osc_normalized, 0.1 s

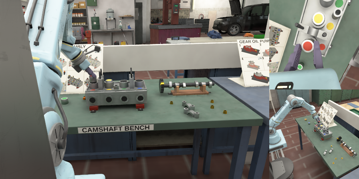R 674 -18 155, 28 -50 -82, -87 -49 0, 32. Base. Camera -208 -170 395, 94 -4 -34, -5 -100 -2

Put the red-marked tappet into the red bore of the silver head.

[-0.001, -0.001, -0.013, 0.000, 0.000, 0.000, 0.37, 0.000, 0.000, 0.000]
